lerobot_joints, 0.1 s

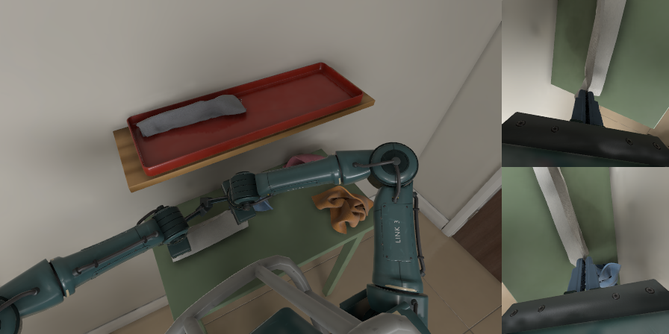R joints 125 31 -118 108 -87 66 -16, 500 -111 132, 41 0 -91, 91 1 41, 4. L joints 124 22 -116 106 93 -66 -9, 488 62 127, 41 0 -91, -91 0 -41, 3. Torso joints 250. Base. Camera 53 44 836, 60 -29 -75, -44 -90 -1
{"right_j1.pos": 124.9, "right_j2.pos": 30.5, "right_j3.pos": -118.0, "right_j4.pos": 108.0, "right_j5.pos": -87.5, "right_j6.pos": 65.7, "right_j7.pos": -16.2, "right_grip.pos": 4, "left_j1.pos": 124.1, "left_j2.pos": 22.4, "left_j3.pos": -116.2, "left_j4.pos": 106.5, "left_j5.pos": 93.1, "left_j6.pos": -66.2, "left_j7.pos": -8.6, "left_grip.pos": 3, "t1.pos": 250.3, "forward.pos": 0.0, "left.pos": 0.0, "turn_left.pos": 0.0}

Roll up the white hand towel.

{"right_j1.pos": 124.9, "right_j2.pos": 30.6, "right_j3.pos": -118.1, "right_j4.pos": 108.2, "right_j5.pos": -87.7, "right_j6.pos": 65.7, "right_j7.pos": -16.0, "right_grip.pos": 4, "left_j1.pos": 124.1, "left_j2.pos": 22.3, "left_j3.pos": -116.3, "left_j4.pos": 106.6, "left_j5.pos": 93.0, "left_j6.pos": -66.2, "left_j7.pos": -8.5, "left_grip.pos": 3, "t1.pos": 250.3, "forward.pos": 0.1, "left.pos": 0.0, "turn_left.pos": 0.0}
